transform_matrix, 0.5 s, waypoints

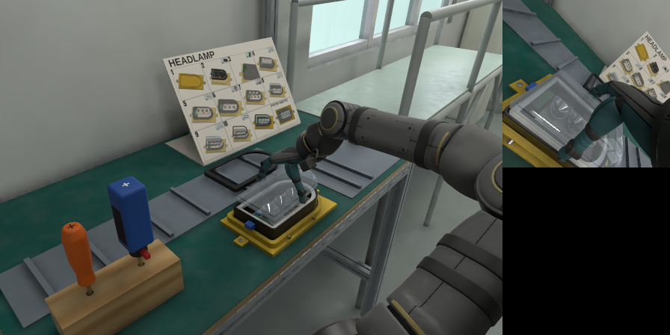R 395 -303 70, 3 6 -100, 100 0 3, 81, tips 13 -20 99, 17 95 101, 3 95 103. Base. Camera -2 215 507, 59 -63 -51, -73 -68 1
matrix: 0.002 1.000 0.031 0.395 0.998 -0.003 0.055 -0.303 0.055 0.031 -0.998 0.070; gripper: 0.081; thumb: 0.013 -0.020 0.099; index: 0.017 0.095 0.101; middle: 0.003 0.095 0.103
base: 0.000 0.000 0.000

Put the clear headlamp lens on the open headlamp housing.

matrix: -0.007 0.999 0.031 0.394 0.998 0.006 0.056 -0.303 0.055 0.031 -0.998 0.061; thumb: 0.013 0.001 0.104; index: 0.017 0.083 0.105; middle: 0.003 0.085 0.104
